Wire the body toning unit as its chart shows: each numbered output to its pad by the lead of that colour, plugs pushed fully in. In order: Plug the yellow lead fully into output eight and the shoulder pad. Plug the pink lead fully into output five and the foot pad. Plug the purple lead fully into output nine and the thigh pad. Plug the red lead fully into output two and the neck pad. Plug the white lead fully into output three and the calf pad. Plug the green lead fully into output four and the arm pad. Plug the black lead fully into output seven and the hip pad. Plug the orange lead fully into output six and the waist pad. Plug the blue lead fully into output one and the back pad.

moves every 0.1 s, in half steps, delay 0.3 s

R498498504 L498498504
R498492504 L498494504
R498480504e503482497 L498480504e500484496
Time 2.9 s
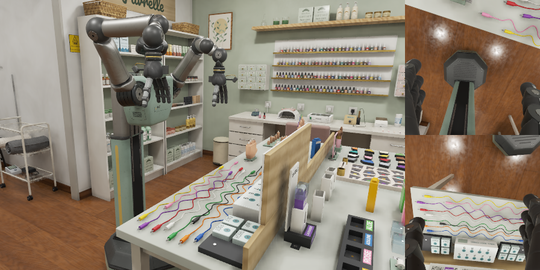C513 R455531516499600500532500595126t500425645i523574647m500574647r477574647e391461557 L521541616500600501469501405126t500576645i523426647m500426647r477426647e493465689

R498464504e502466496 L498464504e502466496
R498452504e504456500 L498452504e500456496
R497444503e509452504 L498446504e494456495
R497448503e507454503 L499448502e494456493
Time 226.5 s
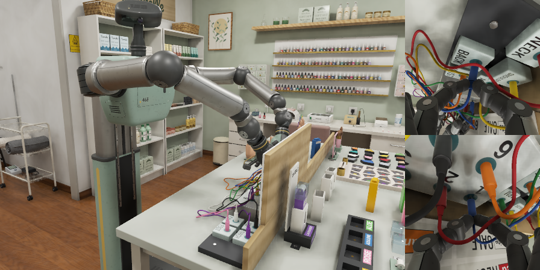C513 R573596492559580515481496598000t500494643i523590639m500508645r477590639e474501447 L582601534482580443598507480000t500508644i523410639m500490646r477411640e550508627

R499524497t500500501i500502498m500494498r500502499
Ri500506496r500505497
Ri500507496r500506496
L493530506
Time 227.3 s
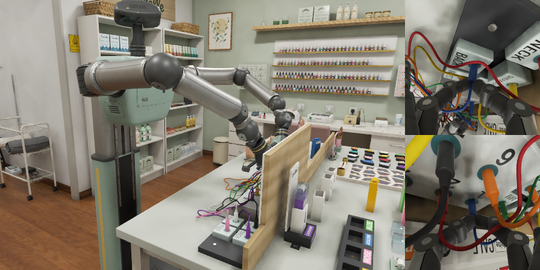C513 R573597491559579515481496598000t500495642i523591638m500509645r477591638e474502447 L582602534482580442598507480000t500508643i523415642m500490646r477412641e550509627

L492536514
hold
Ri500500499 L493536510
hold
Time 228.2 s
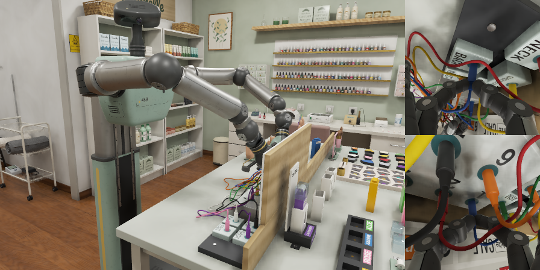C513 R573597491559579515481496598000t500495642i523593636m500509645r477594636e474502447 L582602534482579442598507480001t500508643i523415642m500490646r477412641e550509627

R476472489t500487502i500507495m500509501 L496498509t500512502i500487490m500493501r500487490
R473462483t500489501m500506501 L500488515t500512502i500489491m500493501
R475456478t500492501e479466484 L506474520t500510501r500493494
R477452474t500493501m500502501 L512472523i500496496m500499500
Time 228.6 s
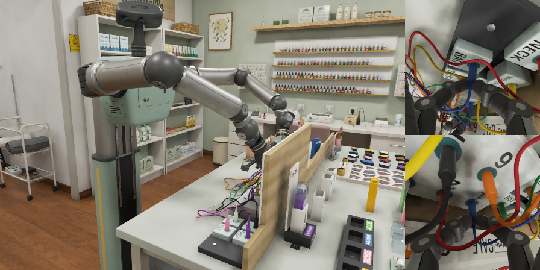C513 R571596490558580515481496598008t500487644i523600631m500513646r477600631e472499444 L582603534481580444598509480008t500512644i523408638m500487646r477406637e550508628

R476444471t500492500m500505500 L521474521i500498498r500498498
R470438473t500493500m500508500 L528474515t500499500
R455432479t500494500m500510500 L535472514t500497500
R436432486 L538468517t500500499m500497500
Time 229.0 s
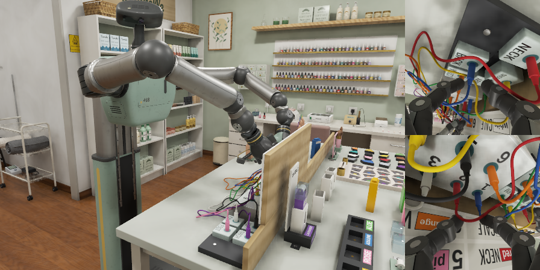C513 R566586485558580514481496598022t500477645i523603629m500517647r477602629e465491439 L585598539481580444598509480023t500522645i523399630m500482647r477398629e549506630

R420450477e434462466 L529458522t500504500m500494500
R412470462e424476459 L517448525t500508500m500490500
R410484452e417492455 L488442527m500492500
R412490447e412498457 L458440529
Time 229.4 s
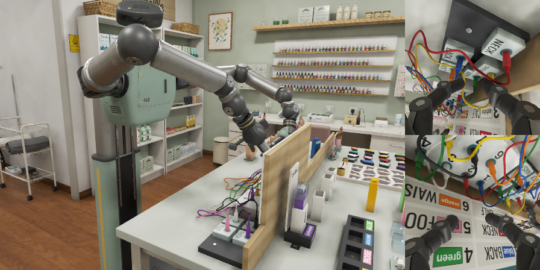C513 R555572481558580514481496598038t500471645i523603629m500527647r477602629e452482432 L593592542481580444598509480023t500521645i523398629m500481647r477397629e549502629

R412492447 L436448525t500503500
R411490448 L424458518e470486557
R415492450 L422468513
R421492453e405536472 L427474511
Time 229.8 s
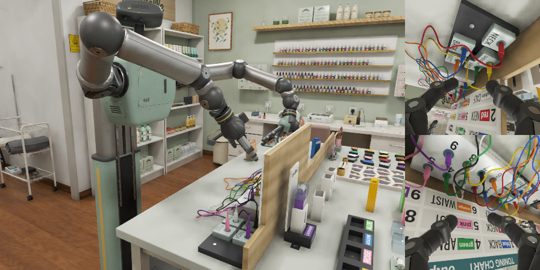C513 R536568471558580515481496598039t500471645i523603629m500528647r477602629e431481422 L589579549482580443598508480038t500528645i523398629m500472647r477397629e544498640

R435496459e420540479 L443480509
R454496470e443524489 L460484506
R478498486 L479492502
L495498502500500500500
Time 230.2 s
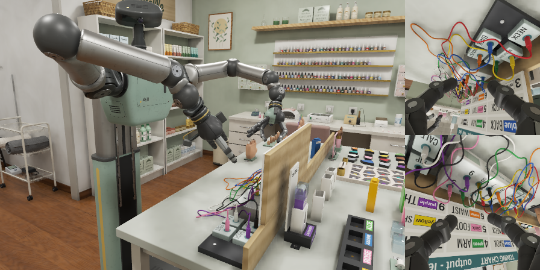C513 R518566460558580515481496598039t500471645i523603629m500528647r477602629e410487416 L573573552482580444598508480040t500529645i523398629m500472647r477397629e537498651

R499500502 L499500502
R497500501498500499500
hold
hold
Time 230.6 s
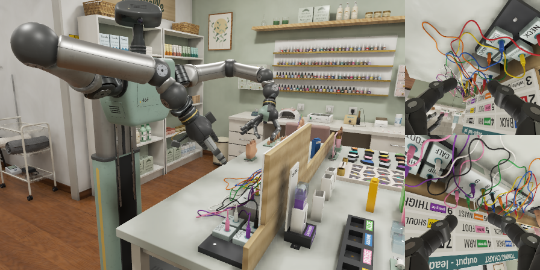C513 R514566457558580515481496598039t500471645i523603629m500528647r477602629e407488416 L570571552482580444598508480040t500530645i523398629m500472647r477397629e536498652

R497498501
hold
L499500502
hold
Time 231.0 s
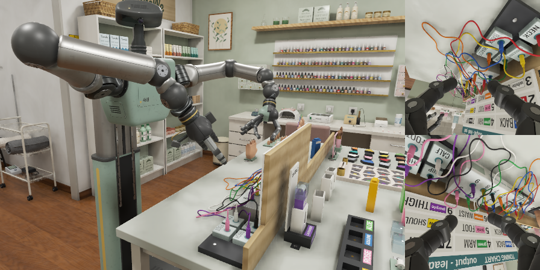C513 R514566458558580514481496598039t500471645i523603629m500528647r477602629e406488416 L569571552482580444598508480040t500530645i523398629m500472647r477397629e536498652

hold
L497498501
hold
hold
hold
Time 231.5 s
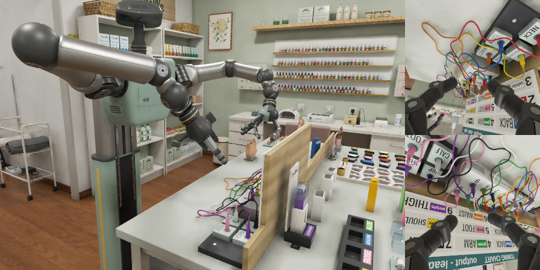C513 R514566458558580514481496598039t500471645i523603629m500528647r477602629e406488416 L570572552482580444598508480040t500530645i523398629m500472647r477397629e536498652

hold
hold
hold
hold
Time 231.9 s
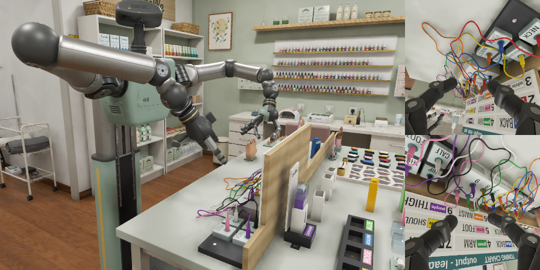C513 R514566458558580514481496598039t500471645i523603629m500528647r477602629e406488416 L570572552482580444598508480040t500530645i523398629m500472647r477397629e536498652

hold
hold
hold
hold
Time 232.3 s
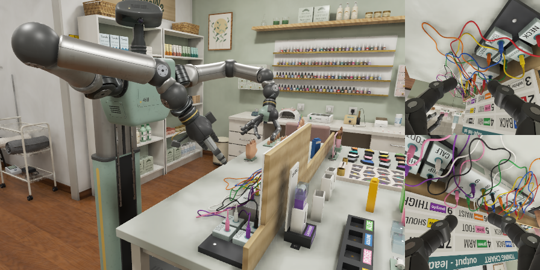C513 R514566458558580514481496598039t500471645i523603629m500528647r477602629e406488416 L570572552482580444598508480040t500530645i523398629m500472647r477397629e536498652

done
